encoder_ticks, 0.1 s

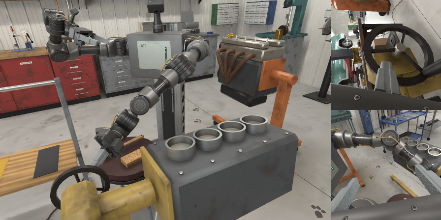R joints 91 40 -44 101 -68 42 -105, 471 -104 1207, -15 91 -37, 97 21 11, 110. L joints 90 3 -131 52 -10 -33 -147, 863 86 874, 94 -9 -32, -29 27 -92, 0. Torso joints 633. Camera 1243 498 1319, -83 -33 -44, -35 94 -4
3080,2498,1545,3197,1277,2521,856,110,3068,2082,561,2640,1933,1672,372,0,633

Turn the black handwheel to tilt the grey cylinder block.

3083,2492,1537,3185,1275,2521,848,110,3053,2061,556,2537,1949,1739,359,0,633
